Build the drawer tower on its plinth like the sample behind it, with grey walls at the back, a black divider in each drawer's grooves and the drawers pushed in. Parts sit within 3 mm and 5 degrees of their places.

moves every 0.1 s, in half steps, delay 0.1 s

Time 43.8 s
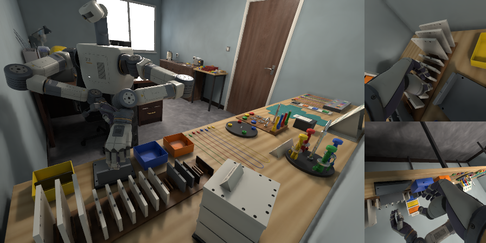C526 R420601432546500411563571532027t515526625i521567625m504568625r488569622l472571609e311554445 L450600363500600501499499600017t515469625i523438626m506437626r490460566l479461559e505549450

L508494467500540500500e495496493
L506498469498540500500e493496489
L508498469498538500500e490496485
L508500469500538500500e486502482
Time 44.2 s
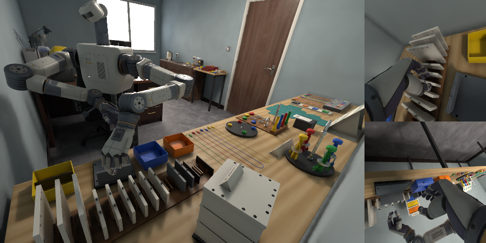C526 R420601432546500411563571532027t515526625i521567625m504568625r488569622l472571609e311554445 L452599356500600501527499596017t515469625i523437626m506437626r490460566l479461559e503549448

L508500467500538500500e479510474
L508502465500538500500e475514473
L510504465498538498500e472512471
L510506465498540498500
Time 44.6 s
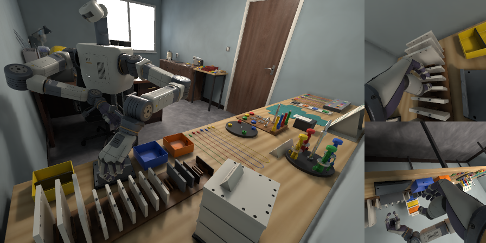C526 R420601432546500411563571532027t515526625i521567625m504568625r488569622l472571609e311554445 L453599349500600501552499586017t515469625i523437626m507437626r490460566l479461559e499550443

L510508465500540500500
L509514459500538500500
L509524459498536500500
L506538467498526500500
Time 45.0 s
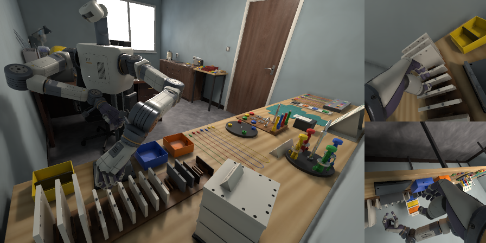C526 R420601432546500411563571532027t515526625i521567625m504568625r488569622l472571609e311554445 L455601341500600501573500568017t515469625i523437626m507437626r490460566l479461559e490553435

L506546479
L505534489500504498500
hold
hold
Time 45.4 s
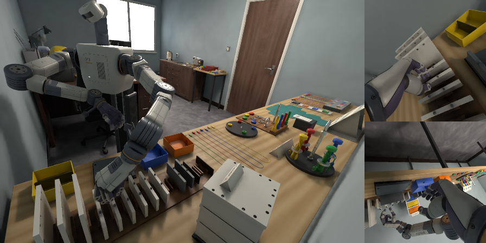C526 R420601432546500411563571532027t515526625i521567625m504568625r488569622l472571609e311554445 L456608336500600500581500559017t515469625i523437626m507437626r490460566l479461559e481556428

hold
hold
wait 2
L498512498
L498524496
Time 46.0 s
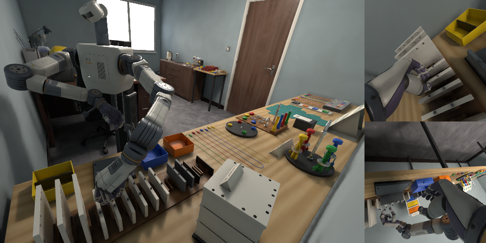C526 R420601432546500411563571532027t515526625i521567625m504568625r488569622l472571609e311554445 L456608336500600500581500559017t515469625i523437626m507437626r490460566l479461559e481556428

L498532496
L500532498
L498522500
hold
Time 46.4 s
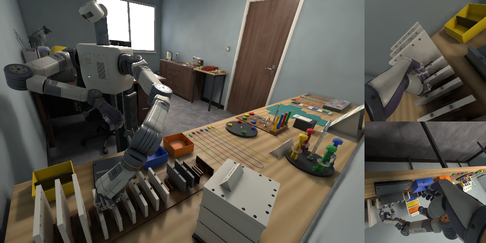C526 R420601432546500411563571532027t515526625i521567625m504568625r488569622l472571609e311554445 L456614335500600500581500559017t515469625i523437626m507437626r490460566l479461559e478558427

hold
hold
Lt500494500i498506500m497506500
hold
Lm498505499
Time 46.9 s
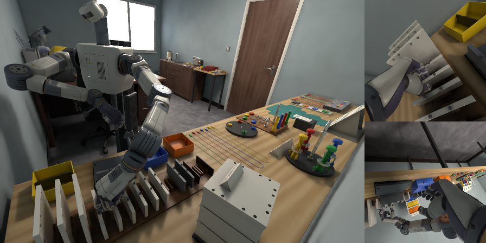C526 R420601432546500411563571532027t515526625i521567625m504568625r488569622l472571609e311554445 L456615335500600500581500559015t515468625i523438626m506438626r490460566l479461559e478559427

Lt500498499
Lt500497498i499502499m500502499
Lt500495497i498503498m501503499
Lt500493497
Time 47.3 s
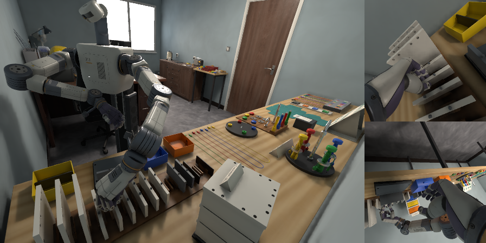C526 R420601432546500411563571532027t515526625i521567625m504568625r488569622l472571609e311554445 L456615335500600500581500559008t515465625i521442626m504442625r490460566l479461559e478559427

Lt500492498i499504498m501503499
Lt500491499i500504499
Lt501491499i501505499m500503499
hold
